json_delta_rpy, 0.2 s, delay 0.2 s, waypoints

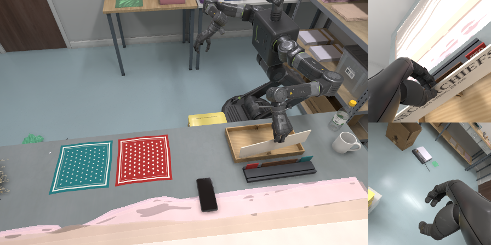R 487 -35 198, 0 0 -100, 100 0 0, 40, tips 15 19 124, 24 74 125, 6 75 125, -10 40 66, -21 39 59. L 311 695 156, -15 4 -99, -5 -100 -3, 0, tips 15 -41 125, 23 -55 125, 6 -54 126, -10 -43 56, -22 -42 51. Base. Camera 895 1246 1081, -14 -62 -77, -98 21 1

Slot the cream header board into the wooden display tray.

{"right": {"position": {"x": -0.6, "y": -0.8, "z": 0.3}, "rotation": {"roll": 0.1, "pitch": 0.0, "yaw": 0.0}, "thumb": {"thumb_x": 0.0, "thumb_y": -0.5, "thumb_z": 0.5}, "index": {"index_x": 0.0, "index_y": 0.0, "index_z": -0.7}, "ring": {"ring_x": -0.1, "ring_y": -0.1, "ring_z": 0.2}, "little": {"little_x": 0.2, "little_y": 0.0, "little_z": 0.0}}, "left": {"position": {"x": 13.4, "y": 5.3, "z": 0.0}, "rotation": {"roll": 0.4, "pitch": -0.1, "yaw": -0.8}, "thumb": {"thumb_x": 1.1, "thumb_y": -14.1, "thumb_z": -5.0}, "index": {"index_x": -1.3, "index_y": 6.9, "index_z": -2.7}, "middle": {"middle_x": -0.5, "middle_y": 9.1, "middle_z": -4.6}, "ring": {"ring_x": -0.1, "ring_y": -0.1, "ring_z": -0.1}, "little": {"little_x": 0.5, "little_y": 0.4, "little_z": 0.3}}, "base": {"forward": 0.1, "left": 0.2, "turn_left": 0.0}}
